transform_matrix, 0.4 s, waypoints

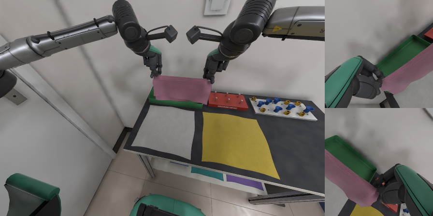R 566 -51 204, -1 -1 -100, 100 10 -1, 0, tips 16 60 115, 25 52 126, 4 30 115, -10 43 56, -22 42 51. L 564 159 206, 0 0 -100, -100 7 0, 0, tips 16 -51 118, 25 -55 126, 4 -30 114, -10 -43 56, -22 -42 51. Base. Head 14 35. Camera 174 22 444, 65 20 -73, 24 -97 -5
right matrix: -0.098 0.995 -0.008 0.566 0.995 0.098 -0.005 -0.051 -0.005 -0.009 -1.000 0.204; gripper: 0.000; thumb: 0.016 0.060 0.115; index: 0.025 0.052 0.126; middle: 0.004 0.030 0.115; ring: -0.010 0.043 0.056; little: -0.022 0.042 0.051
left matrix: -0.069 -0.998 -0.003 0.564 -0.998 0.069 0.004 0.159 -0.003 0.003 -1.000 0.206; gripper: 0.000; thumb: 0.016 -0.051 0.118; index: 0.025 -0.055 0.126; middle: 0.004 -0.030 0.114; ring: -0.010 -0.043 0.056; little: -0.022 -0.042 0.051
base: 0.000 0.000 0.000
head: 0.248 0.619

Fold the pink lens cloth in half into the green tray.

right matrix: -0.120 0.993 -0.009 0.570 0.993 0.120 -0.006 -0.047 -0.005 -0.009 -1.000 0.204; thumb: 0.021 0.077 0.102; index: 0.017 0.030 0.114; middle: 0.004 0.028 0.113; ring: -0.011 0.043 0.056; little: -0.021 0.041 0.052
left matrix: -0.101 -0.995 -0.003 0.570 -0.995 0.101 0.003 0.164 -0.002 0.004 -1.000 0.206; thumb: 0.021 -0.075 0.102; index: 0.018 -0.029 0.113; middle: 0.003 -0.029 0.113; ring: -0.011 -0.042 0.056; little: -0.021 -0.041 0.051
